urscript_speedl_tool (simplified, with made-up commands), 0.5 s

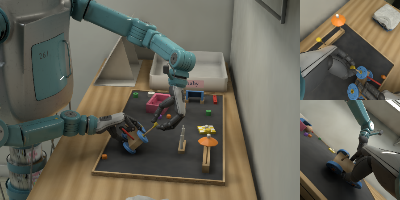R -49 740 1532, 69 72 10, 71 -70 10, 26, tips 15 20 124, 15 77 125, 6 45 63. L 34 677 1502, -73 68 -9, -65 -64 41, 10, tips 15 -33 124, 24 -57 125, 6 -59 126. Base. Camera 791, 0 37 93, 100 -1 0

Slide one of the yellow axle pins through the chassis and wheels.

right: speedl(in_tool([0.000, 0.000, 0.000, 0.00, 0.00, 0.00]), a=5)
right: rq_move(224)
right: set_thumb([0.000, 0.000, 0.000])
right: set_index([0.000, 0.000, 0.000])
right: set_middle([0.000, 0.000, 0.000])
left: speedl(in_tool([0.001, 0.000, 0.082, 0.00, 0.00, 0.00]), a=5)
left: rq_move(255)
left: set_thumb([0.000, 0.000, 0.000])
left: set_index([0.000, 0.000, 0.000])
left: set_middle([0.000, 0.000, 0.000])
set_base([0.000, 0.000, 0.000])
